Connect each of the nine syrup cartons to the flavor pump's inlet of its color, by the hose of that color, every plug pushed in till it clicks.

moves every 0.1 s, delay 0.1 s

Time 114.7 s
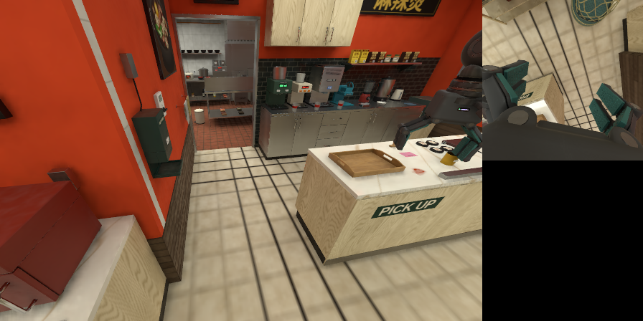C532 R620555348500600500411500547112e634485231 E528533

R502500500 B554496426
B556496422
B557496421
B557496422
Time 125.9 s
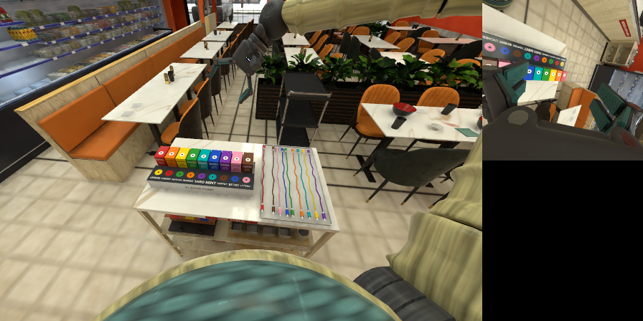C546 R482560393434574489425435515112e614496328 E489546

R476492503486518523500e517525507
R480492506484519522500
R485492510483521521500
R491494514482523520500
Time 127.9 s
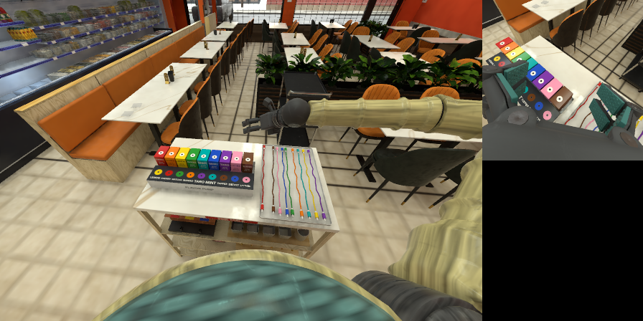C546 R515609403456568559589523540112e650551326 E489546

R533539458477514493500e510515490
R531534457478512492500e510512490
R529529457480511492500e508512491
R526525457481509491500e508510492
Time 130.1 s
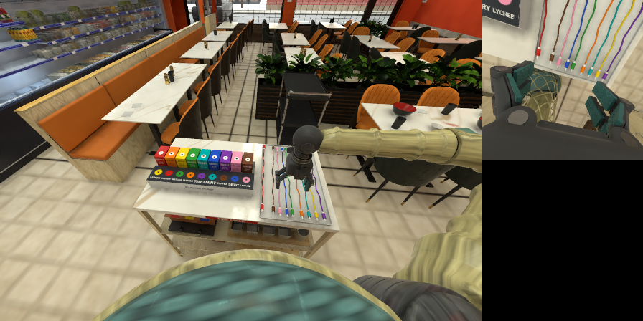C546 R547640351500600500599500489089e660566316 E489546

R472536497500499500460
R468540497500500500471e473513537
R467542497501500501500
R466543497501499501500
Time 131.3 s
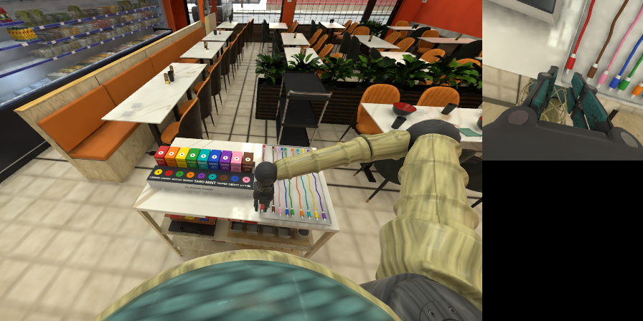C546 R520675349500600500600500491027e632577347 E489546

hold
R502502504500500504493
R504506509501500509500
R508512515501501515500
R510516520502502520500
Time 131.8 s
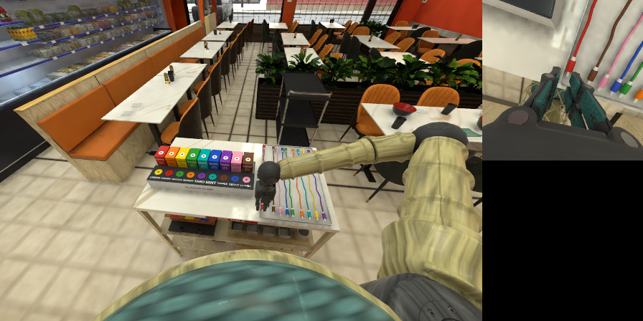C546 R521677350494600501599506491020e637578343 E489546

R510519520502502521500
R508518517502501517500
R505514511502501511500e515511480
R502509505
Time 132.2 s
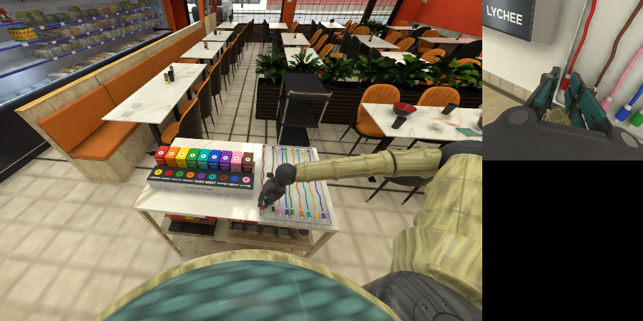C546 R524684359468595503594533489020e650583329 E489546

R502504501
hold
R499499499500500501500
hold
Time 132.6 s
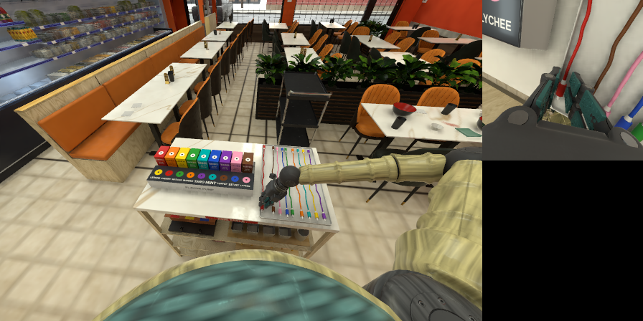C546 R525687360464593504592537489020e652585327 E489546

R499500500
hold
R499502500
R499504500
R499505500
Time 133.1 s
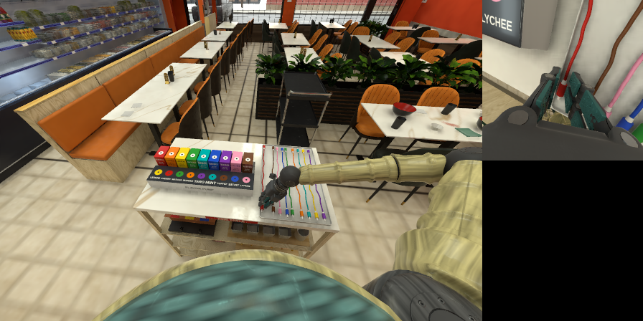C546 R525687360463593504592537489020e652585326 E489546

R500505499
R500505499
R500505500
R499500500
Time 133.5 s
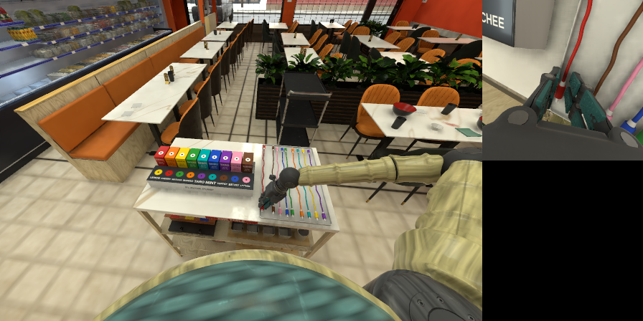C546 R525689360463593504592537489020e651586327 E489546

hold
R500500500
hold
hold
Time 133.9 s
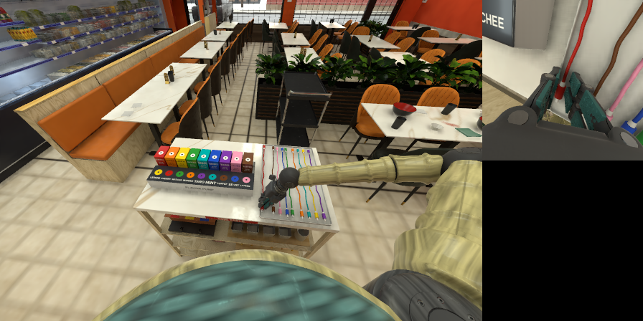C546 R525689360463593504592537489020e651586327 E489546

hold
R499499499
R499499499500500498500
R501500499499500492500
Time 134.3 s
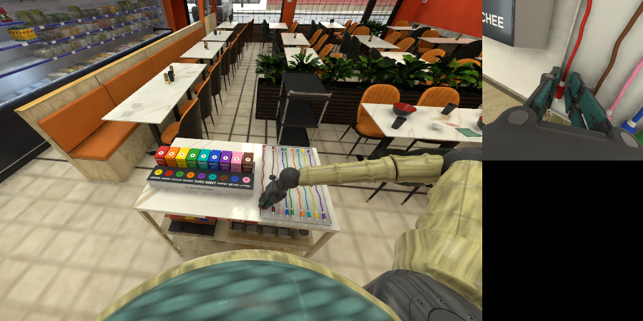C546 R525689360463593504592537489020e652586327 E489546

R504500499498500486500
R505500500498500483500
R505500500498500484500
R506500499499500484500
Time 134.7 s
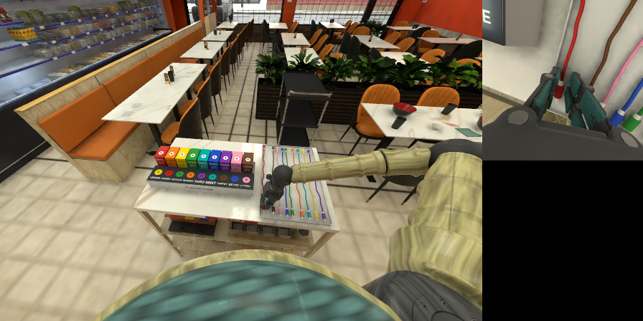C546 R527689359482598502598518488020e646584334 E489546

R506501499499500485500
R502501500499500490500
R497500501499500495500
hold
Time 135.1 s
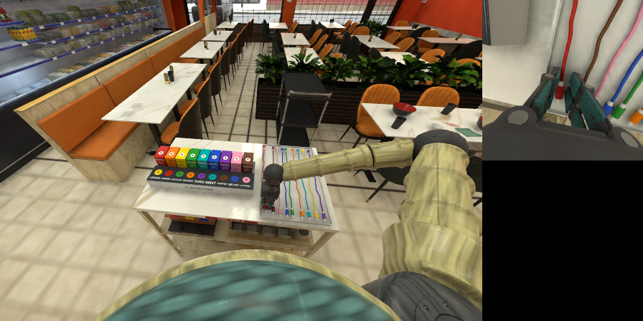C546 R529690359499600500599501488020e638582342 E489546

hold
hold
hold
R499501500
R499503500
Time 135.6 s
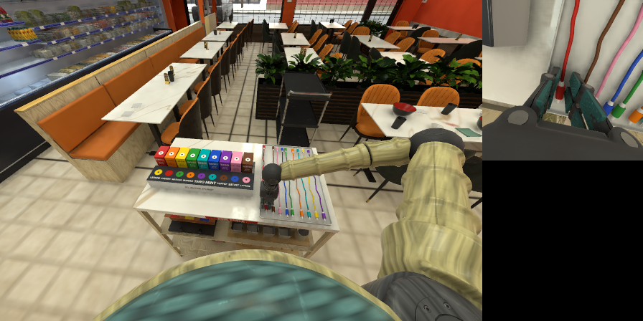C546 R528690359500600500599500488020e636582343 E489546

R500505499
R500505499
R500500500
hold
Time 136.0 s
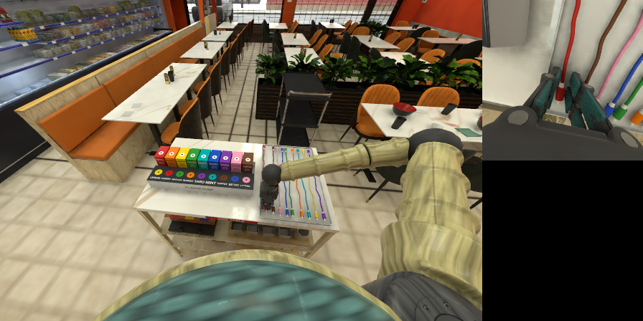C546 R528691359500600500599500488020e636582344 E489546

hold
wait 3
R500500499500500500480
hold
hold
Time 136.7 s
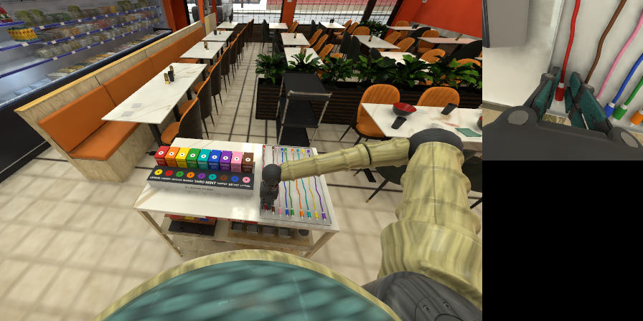C546 R528691359500600500599500488019e636582343 E489546

hold
hold
hold
R500493501
R500485502502500499500
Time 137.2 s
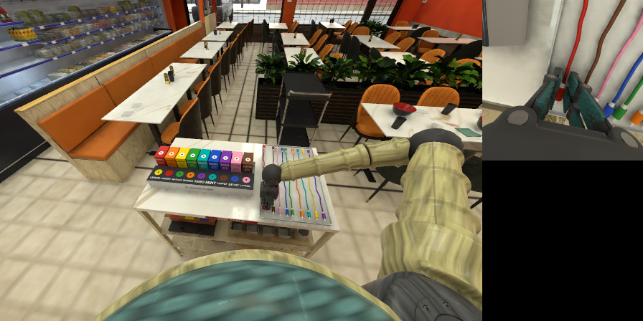C546 R528691359500600500599500488014e636582343 E489546

R499476507506500499500
R497470512511500499500
R496466518518500498500
R495464524525500496500
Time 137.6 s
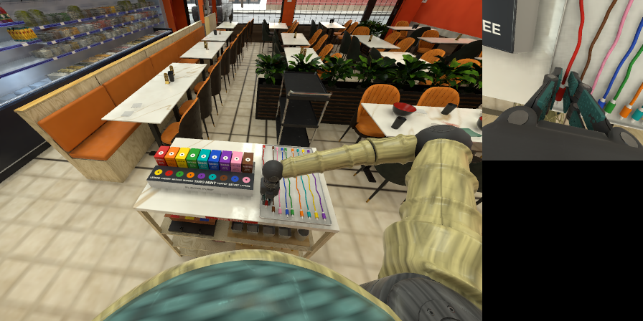C546 R528681362501600508599500488014e638578342 E489546

R495465527530499496500e496495505
R494466529534498496500e494500506
R494466529535496497500e493502506
R493466530535495497500
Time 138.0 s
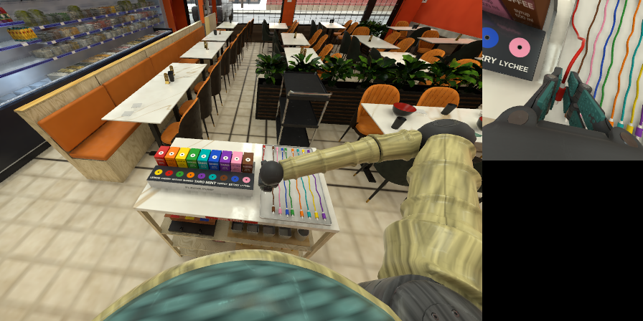C546 R526666373505588548599500489014e636574344 E489546

R493466529535493498500
R492467528535492498500
R487470525532491500500
R479475523527490501500
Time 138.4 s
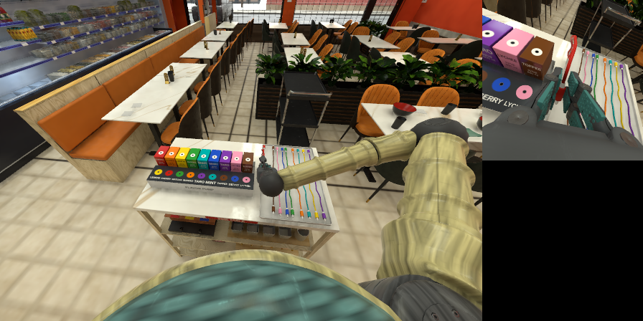C546 R523651386500553585600500499014e634575346 E489546

R468482520521490501500
R458489517515490501500
R449497513508491500500
R443500511505491500500
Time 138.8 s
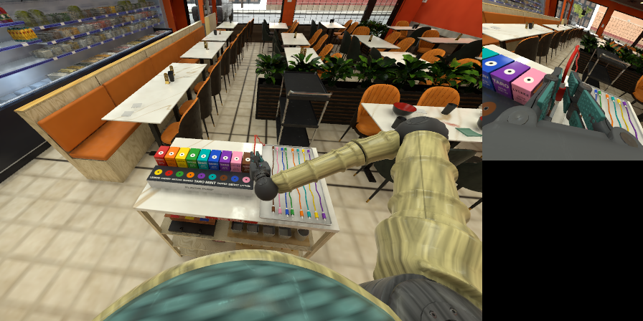C546 R510643395487524596599501513014e626577352 E489546

R441501511503492501500
R441501511503493501500
R442501511503495500500
R441501511503497500500
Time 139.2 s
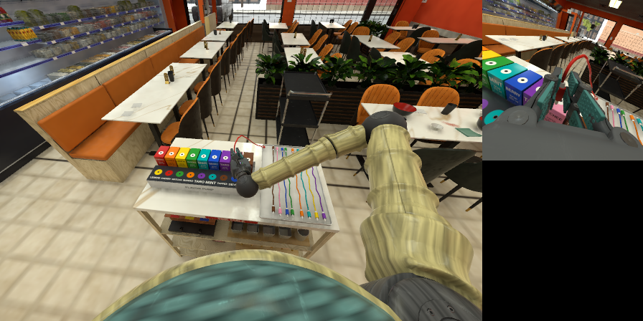C546 R486643400476518595597500524014e606579363 E489546

R441500511502500501500
R441500510502501501500
R442500510503503500500
R442500510503505500500
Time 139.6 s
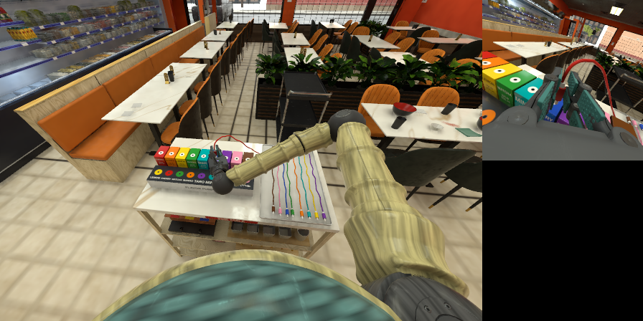C546 R461643405475514596597500526014e582583372 E489546

R443500511502506500500
R442500511502507500500
R443501510503509500500
R443501510503510500500
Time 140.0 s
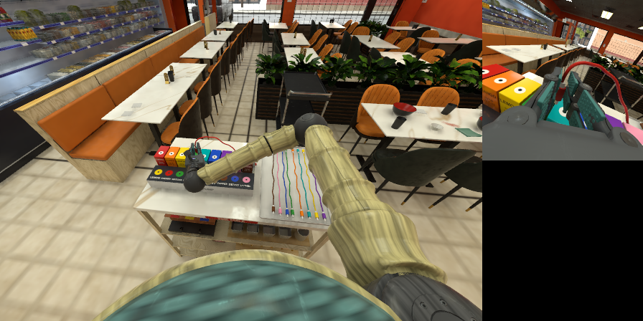C546 R436643410483510598599500517014e554590375 E489546

R442501510503510500500
R442501510503509500500
R443503510502509500500
R446503510502508500500
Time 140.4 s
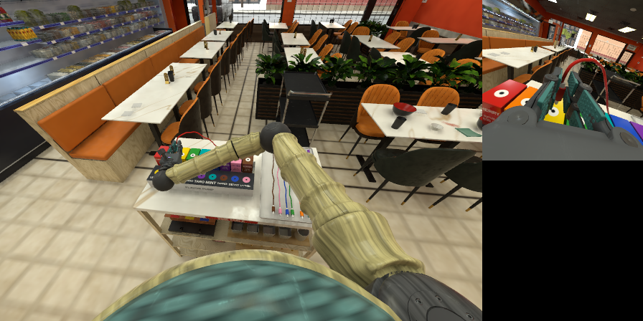C546 R412643415498505600600500502014e524597372 E489546

R450505508502507500500
R457506507502505500500
R467506505501503500500
R477505503500502500500
